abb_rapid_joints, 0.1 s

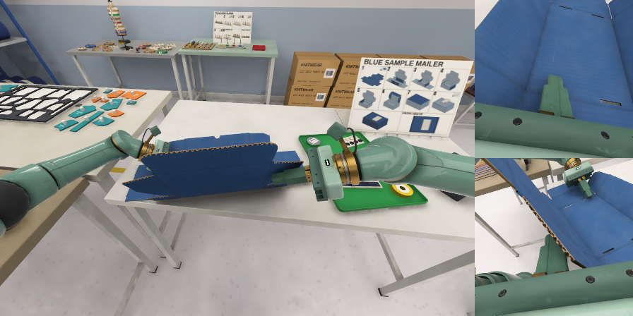R joints 99 53 -101 116 -50 31 -71, 460 -48 965, 3 91 -42, 100 -4 0, 0. L joints 70 47 -72 61 -62 70 -110, 613 247 818, 21 -83 -52, -97 -25 0, 0. Torso joints 248. Base. Head 7 44. Camera 185 10 1286, 71 9 -69, 13 -99 0
T_ROB_R: MoveAbsJ [99.2,53.4,-101.0,116.0,-49.8,31.4,-70.9], vmax, fine, tool0;
T_ROB_R: g_MoveTo 0.0;
T_ROB_L: MoveAbsJ [69.7,47.1,-71.9,60.6,-62.4,70.0,-109.8], vmax, fine, tool0;
T_ROB_L: g_MoveTo 0.0;
Set_torso [247.8];
Set_base [0.0,0.0,0.0];
Set_head [7.2,44.0];

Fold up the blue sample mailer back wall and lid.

T_ROB_R: MoveAbsJ [101.5,43.9,-98.2,99.9,-47.5,42.8,-76.9], vmax, fine, tool0;
T_ROB_L: MoveAbsJ [69.6,46.4,-72.5,59.8,-63.0,69.8,-109.6], vmax, fine, tool0;
